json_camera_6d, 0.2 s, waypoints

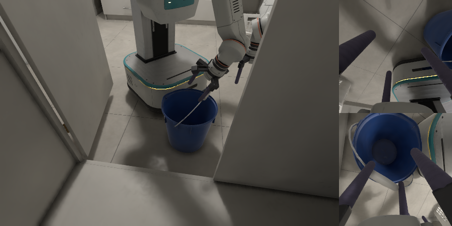R 135 -103 814, -35 50 79, -79 -61 3, 93. L 386 -182 930, 0 72 70, -81 41 -42, 116. Camera 862, 0 -72 -69
{"right": {"position": [0.135, -0.103, 0.814], "rotation": [-0.500, 0.616, -0.609, -0.792, -0.610, 0.033], "gripper": 0.093}, "left": {"position": [0.386, -0.182, 0.930], "rotation": [0.590, 0.562, -0.580, -0.808, 0.411, -0.423], "gripper": 0.116}}

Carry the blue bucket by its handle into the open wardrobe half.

{"right": {"position": [0.108, -0.122, 0.819], "rotation": [-0.500, 0.603, -0.621, -0.772, -0.635, 0.005], "gripper": 0.093}, "left": {"position": [0.386, -0.182, 0.931], "rotation": [0.590, 0.561, -0.581, -0.808, 0.411, -0.423], "gripper": 0.116}}
